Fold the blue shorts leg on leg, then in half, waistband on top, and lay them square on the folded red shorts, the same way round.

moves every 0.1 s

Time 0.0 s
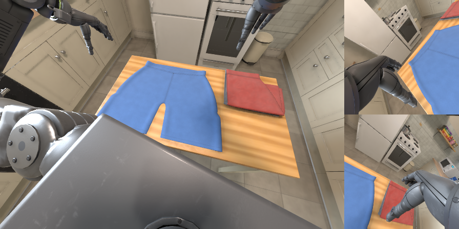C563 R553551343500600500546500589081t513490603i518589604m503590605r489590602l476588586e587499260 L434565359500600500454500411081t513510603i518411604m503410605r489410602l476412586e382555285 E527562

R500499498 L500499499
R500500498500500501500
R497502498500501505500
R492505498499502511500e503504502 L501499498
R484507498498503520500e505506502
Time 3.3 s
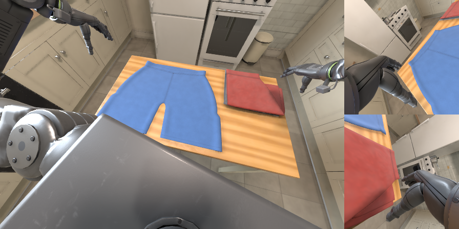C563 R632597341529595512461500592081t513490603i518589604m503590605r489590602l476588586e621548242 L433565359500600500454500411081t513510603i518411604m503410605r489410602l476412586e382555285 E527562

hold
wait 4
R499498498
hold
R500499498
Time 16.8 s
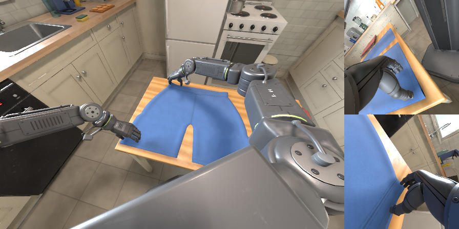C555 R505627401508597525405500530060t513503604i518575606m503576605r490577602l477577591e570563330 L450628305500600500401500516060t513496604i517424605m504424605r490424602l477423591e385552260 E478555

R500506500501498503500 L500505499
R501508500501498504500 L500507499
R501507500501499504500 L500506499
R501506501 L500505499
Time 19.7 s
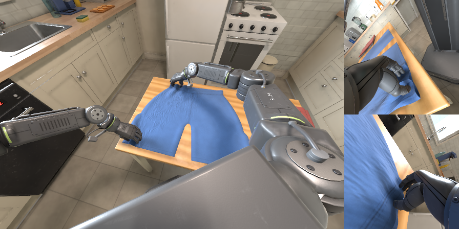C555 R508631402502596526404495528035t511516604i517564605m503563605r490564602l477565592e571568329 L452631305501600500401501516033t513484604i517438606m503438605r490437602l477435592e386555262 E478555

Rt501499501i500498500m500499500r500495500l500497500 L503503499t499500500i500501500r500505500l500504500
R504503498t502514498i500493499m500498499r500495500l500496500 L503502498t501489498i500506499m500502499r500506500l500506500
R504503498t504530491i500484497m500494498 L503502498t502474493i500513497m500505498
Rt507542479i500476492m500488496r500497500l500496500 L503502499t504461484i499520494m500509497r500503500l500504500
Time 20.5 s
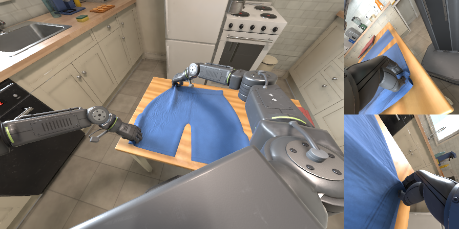C555 R509632402502596526404494528000t514542598i517555604m503555604r490554602l476555592e572568328 L454632304501600499401501516000t513460599i516448604m504448603r490448602l477446592e387555263 E478555

R504503499t504520487i500479492m501489497r500496500l501497500 L503502499t504481489i501518493m500507498r500504500l500504500
R504503499t503518489i500479493l500497500 L503502499t503483491i500517494l500503500
R504503498t504521485i500477491m500488495 L503502499t503479487i499520492m500509497r500503500
R504504498t504523484i498476490m500488495r500498500l500498500 L503503498t503478487l500502500
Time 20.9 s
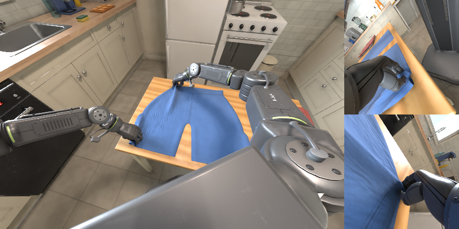C555 R510631402502596526404494528000t514542598i518555605m503553604r490550602l477552592e573568328 L455632305501600500401501516000t515460599i518449605m504449604r490451603l477449592e387555263 E478555

R504504499i499475490m500488495 L503503498t504474483i498522490m500510496r500503500
R504504498l500498500 L503502498t504473482i498523490m500510496l500502500
R504505498t502524483m501488495r500498500 L503502499i498524489m500511495
R504505498 L503503499t504473481r500502499
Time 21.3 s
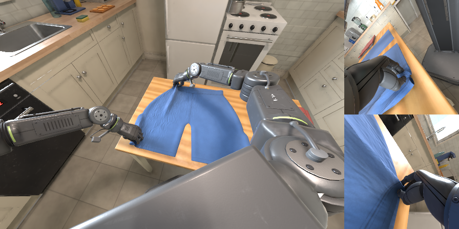C555 R511631401501596526404494528000t517543599i521555605m503551604r490548602l477550592e574568328 L456632304501600500401501516000t515460600i519448605m503449604r490452603l476451592e387555263 E478555

R504504498t502524483i496474489l500499500 L503503499i497525489m501511495l500501500
Rm501488495 L502502499
Lt504472480i498525488m501511495r500502500
Rt503524483i498473489r500499500 Lt504471480m500512495l501502500
Rl500499500 Li498525488r500502500
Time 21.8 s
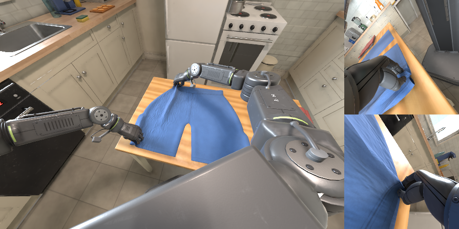C555 R511631401502596526404494528000t516543599i518556606m504551605r490547602l477549592e574568328 L456631304501600499401501516000t515460600i518449605m503450605r489454603l477453592e388555264 E478555

Li498526487
Rt503525482i498472488m500488494 Lt505471479m501512494r500502499l500501500
Rr500499500 Lt505470479i499527487
Rl500499500
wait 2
Lm500513494
R502503500 L501501499r500502500
R502502500 L501498499
R502500500 L501494499
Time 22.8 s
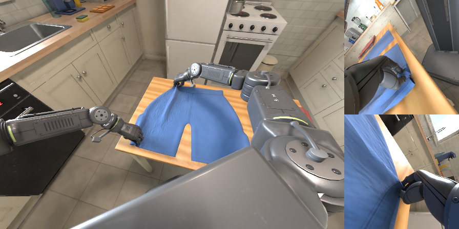C555 R511631401502596526404494528000t516543599i518556606m503551605r490546602l476547592e574568328 L456631304501600499401501516000t514460601i517448606m504450605r489455603l477454592e388555264 E478555

R502498499500500498500 L502490499l500501500
R502496499 L503486499t505470478i499528486
R502494499 L503484498
R502492499m501487494 L504483498501500499500r501502499
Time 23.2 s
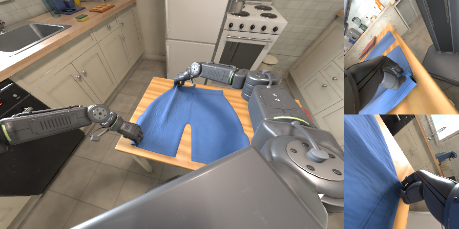C555 R512630401503597526404495528000t516543599i518556606m503551605r490546602l476547592e575567327 L457627304500600499401501516000t515460601i517448606m504450605r489455603l477455592e387553263 E478555

R502491499 L504481498
R501490498 L505479498e500489501
R501490498t503526481i498471487 L506478498e502486502
R502490498r500499500 L509476497
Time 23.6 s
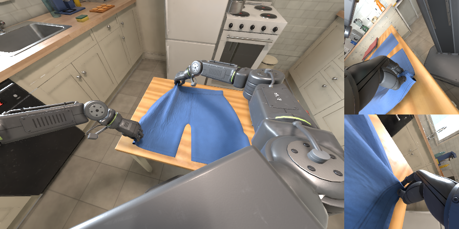C555 R512628401503596526404496528000t516543599i518556606m501549604r490546602l476547592e576566327 L459622303501600500401501516000t515460601i517448606m504450605r490455603l477455592e387550262 E478555

R503490498 L511475496
R504490498 L513473496
R505489498l500499500 L514472496
R505489498 L516471495
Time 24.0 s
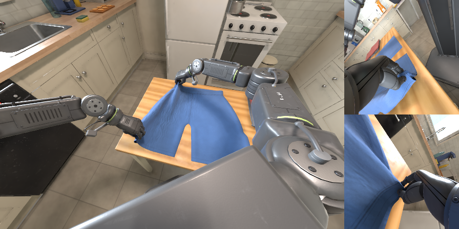C555 R513625400503596526404496528000t516544599i518556606m501549604r490545602l476547592e577565326 L462614303501600500401501516000t515460601i517448606m504450605r490455603l477455592e387545263 E478555

R504489498 L517471495
R505489498 L519473495e507483506
R505490498 L520474495
R506490498 L521475495
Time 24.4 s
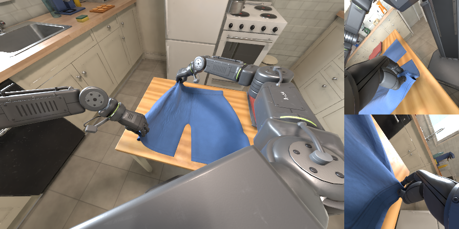C555 R515622400503596526404496528000t516544599i518556606m501549604r490545602l476546592e580563326 L468604301501600500401501517000t515460601i517448606m504450605r490455603l477455592e389540264 E478555

R506490498 L522476494
R506490498 L523477494
R506491498 L523479493
R505492497 L524481494
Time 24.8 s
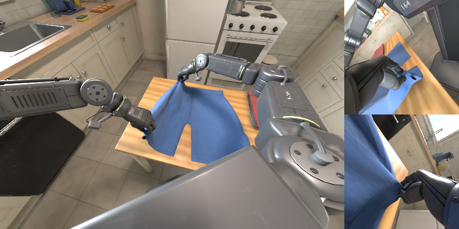C555 R517619400503596526404495528000t516544599i518556606m501549604r490545602l476546592e581562325 L476596300501600500401501517000t515460601i517448606m504450605r490455603l477455592e393535267 E478555

R505493497 L524483493e515487511
R505493497 L524485493e516486511
R506493498 L523486493
R506494498 L522488494
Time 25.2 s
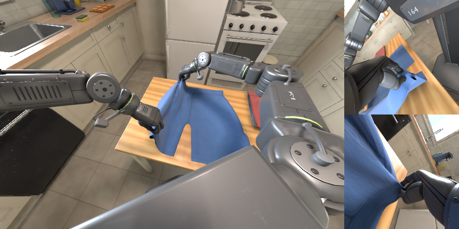C555 R519617399503596526404496528000t516544599i518556606m501549604r490545602l476546592e583561324 L484591298501600500401501517000t515460601i517448606m504450605r490455603l477455592e397530270 E478555

R505494498 L522489494
R504495498 L521490494
R504495498 L520491494
R504495498 L519492494
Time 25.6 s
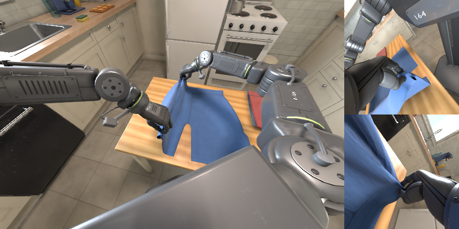C555 R520615399503596526404496528000t516544599i518556606m501549604r490545602l476546592e584560324 L491588297501600500401501517000t515460601i517448606m504450605r490455603l477455592e402527274 E478555

R503495498 L517493495
R502496498 L513495496
hold
hold
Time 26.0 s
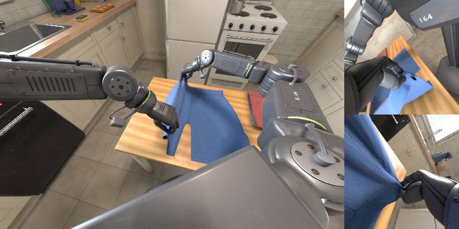C555 R521614399503596526404495528000t516544599i518556606m501549604r490545602l476546592e585560323 L495586296501600500401501517000t515460601i517448606m504450605r490455603l477455592e405525276 E478555

hold
hold
hold
hold
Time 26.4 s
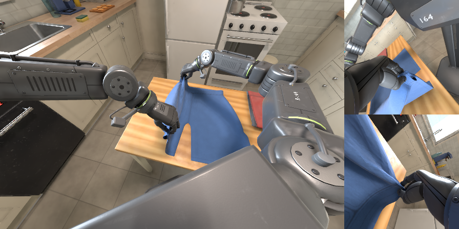C555 R521614399503596526404496528000t516544599i518556606m501549604r490545602l476546592e585560323 L496586296501600500401501517000t515460601i517448606m504450605r490455603l477455592e406525276 E478555

hold
hold
hold
hold
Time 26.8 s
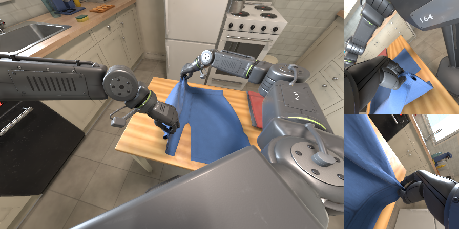C555 R521614399503596526404496528000t516544599i518556606m501549604r490545602l476546592e585560323 L496586296501600500401501517000t515460601i517448606m504450605r490455603l477455592e406525276 E478555

hold
hold
hold
hold
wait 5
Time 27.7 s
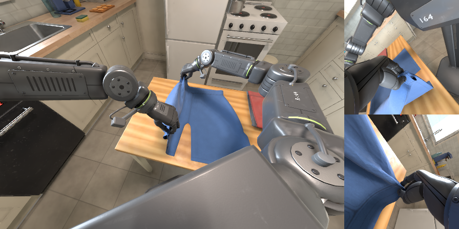C555 R521614399503596526404496528000t516544599i518556606m501549604r490545602l476546592e585560323 L496586296501600500401501517000t515460601i517448606m504450605r490455603l477455592e406525276 E478555

B499499500
B494492500
B486479500
L503499497 B478466500
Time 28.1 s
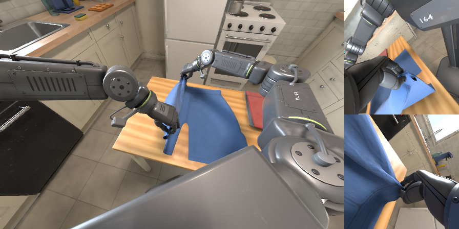C555 R522614398504596526404496528000t516544599i518556606m501549604r490545602l476546592e586560323 L496586295502600500401502517000t515460601i517448606m504450605r490455603l477455592e406525276 E478555

R506499498 B472457499
B470454499
B471457500
B477466500
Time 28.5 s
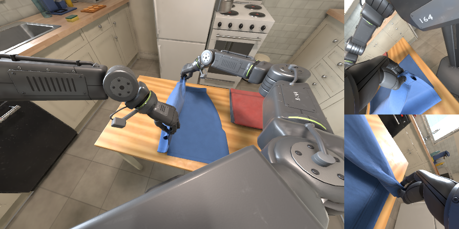C555 R521614399503596526404495528000t516544599i518556606m501549604r490545602l476546592e582560324 L495586296501600500401501517000t515460601i517448606m504450605r490455603l477455592e402525276 E478555

B485478500
hold
hold
hold
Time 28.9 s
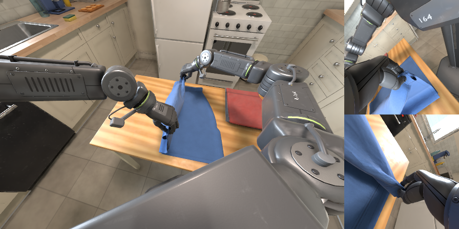C555 R521614399503596526404496528000t516544599i518556606m501549604r490545602l476546592e585560323 L495587296502600500401502516000t515460601i517448606m504450605r490455603l477455592e405525275 E478555

hold
hold
hold
hold
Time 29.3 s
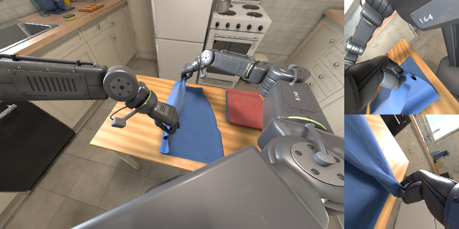C555 R521614399503596526404495528000t516544599i518556606m501549604r490545602l476546592e585560323 L496586296501600500401501517000t515460601i517448606m504450605r490455603l477455592e405525276 E478555

R498499499500500499500
hold
hold
hold
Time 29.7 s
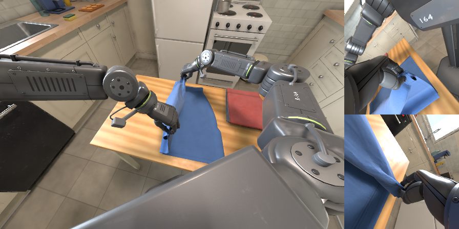C555 R521614399504596526404496528000t516544599i518556606m501549604r490545602l476546592e585560323 L496586296501600500401501517000t515460601i517448606m504450605r490455603l477455592e406525276 E478555

hold
hold
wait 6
R500499498 L503501498
R501500498 L508502497
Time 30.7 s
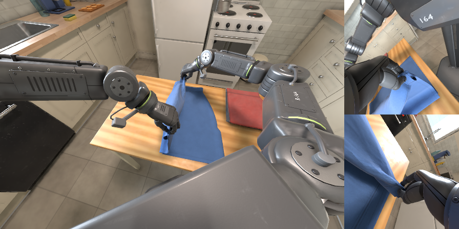C555 R522614399504596526404496528000t516544599i518556606m501549604r490545602l476546592e585560323 L496587296501600500401501517000t515460601i517448606m504450605r490455603l477455592e406525276 E478555

R502500498 L512503496
R503501498 L514504495
R504501498 L516505494
R504501498 L517507494
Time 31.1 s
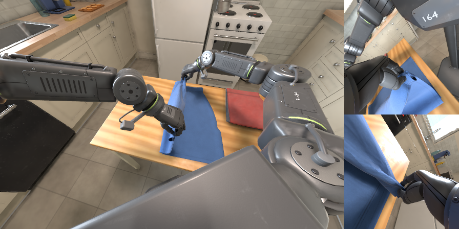C555 R523615398504596526404496528000t516544599i518556606m501549604r490545602l476546592e586560323 L501588294501600500401501517000t515460601i517448606m504450605r490455603l477455592e410524278 E478555

R504501498 L518508494
R504502498 L519509494
R504502497 L520509494
R505503497 L521510493e523496510
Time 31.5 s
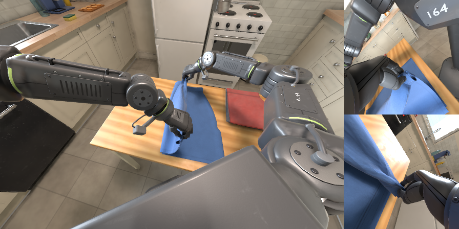C555 R524616398504596526404496528000t516544599i518556606m501549604r490545602l476546592e587560322 L507591293501600500401501517000t515459601i517448606m504450605r490455602l477455592e415524281 E478555

R505503497 L522512493
R506503498 L523513493
R505503498 L524515493
R505504498 L524516493
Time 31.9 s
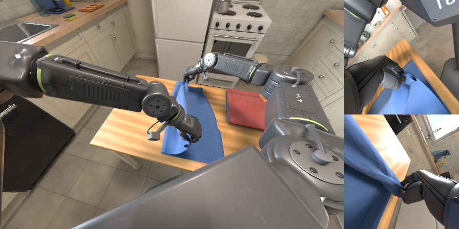C555 R526618398504596526404496528000t516544599i518556606m501549604r490545602l476546592e588561321 L515596291501600500401501516000t515459601i517448606m504450605r490456602l477455592e424523285 E478555

R505505498 L524518493
R506505498 L524519493e525513512
R506505498 L523521494e523519512
R506505498 L522522493e521523512
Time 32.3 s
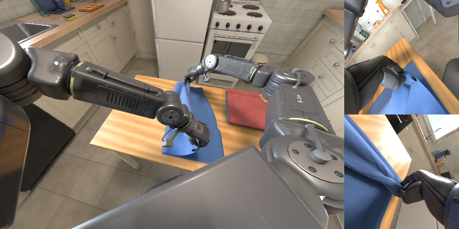C555 R528620397504596526404496528000t516544599i518556606m501549604r490545602l476546592e588561321 L523603290501600500401501517000t515459601i517448606m504450605r490456602l477455592e432526289 E478555

R505505498 L521522494e519524511
R505505498 L520522494e518526510
R505506497 L518523494e516529509
R505506497 L517524494e514531508
